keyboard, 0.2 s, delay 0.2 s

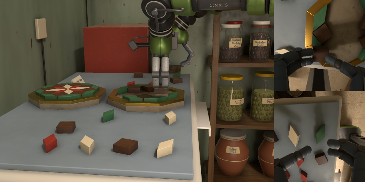R 145 215 1259, 0 100 0, 100 0 -10, 33, tips 0 -25 129, 12 24 130, -12 25 131. L 61 204 868, 0 100 -1, 10 1 100, 24, tips 0 21 129, 12 -20 131, -12 -20 131. Base. Camera 273, 0 24 97, 100 2 0

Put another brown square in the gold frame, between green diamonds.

R> w1 x1 L> x15
